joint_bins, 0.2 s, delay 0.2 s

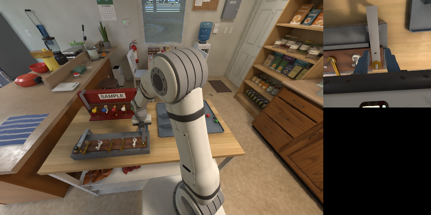R joints -28 20 121 0 38 29, 444 208 138, 0 0 -100, -2 -100 0, 32. Torso joints 554. Base. Camera 6 140 731, 73 -9 -68, -12 -99 0

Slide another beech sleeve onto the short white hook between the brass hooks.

158 126 135 128 123 98 74 128 128 128 128
